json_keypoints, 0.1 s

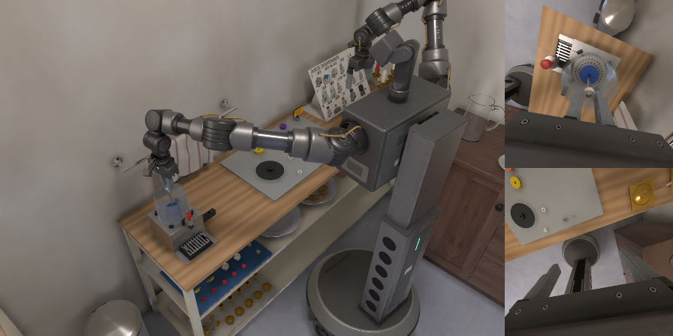R 372 -200 1176, 0 0 -100, 0 -100 0, 110. L 497 689 1015, 0 0 -100, 97 26 -1, 21. Base. Camera -618 1095 2094, 61 -44 -66, -61 -79 -4
{"right": {"points": [372.1, -199.7, 1295.6, 372.0, -134.7, 1175.6, 372.0, -264.7, 1175.5]}, "left": {"points": [497.4, 689.3, 1135.5, 516.5, 694.2, 1015.4, 477.1, 683.8, 1015.6]}, "base": [0.0, 0.0, 0.000]}

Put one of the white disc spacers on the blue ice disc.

{"right": {"points": [372.0, -199.8, 1295.5, 371.9, -134.8, 1175.6, 371.9, -264.8, 1175.5]}, "left": {"points": [497.4, 689.5, 1129.2, 513.8, 693.6, 1009.2, 480.0, 684.7, 1009.3]}}
